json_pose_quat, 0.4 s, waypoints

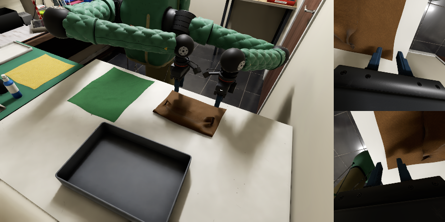R 427 385 845, 0 0 -100, 100 -4 0, 36. L 438 585 845, 0 0 -100, -100 5 0, 36. Base. Camera 1094 620 1404, -64 -28 -72, -44 90 4
{"right": {"position": [0.427, 0.385, 0.845], "rotation": [0.000, 0.722, 0.692, -0.001], "gripper": 0.036}, "left": {"position": [0.438, 0.585, 0.845], "rotation": [0.001, 0.690, -0.724, 0.000], "gripper": 0.036}, "base": [0.000, 0.000, 0.000]}

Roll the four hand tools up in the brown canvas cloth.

{"right": {"position": [0.432, 0.385, 0.812], "rotation": [0.001, 0.723, 0.691, -0.001]}, "left": {"position": [0.440, 0.584, 0.811], "rotation": [-0.002, 0.693, -0.720, -0.002]}}
